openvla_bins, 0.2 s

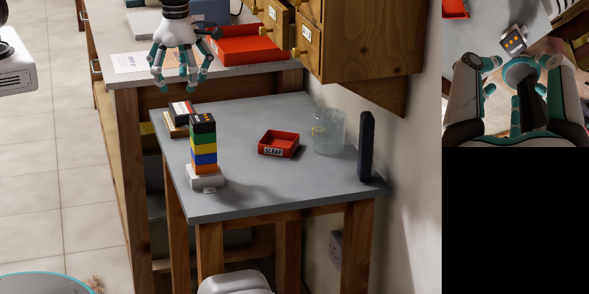R -93 -154 1672, 3 89 45, -97 13 -19, 82, tips 0 -49 147, 46 -15 147, 29 40 147, -29 39 147, -46 -15 146. Base. Camera 872, -3 -89 -45

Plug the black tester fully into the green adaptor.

done
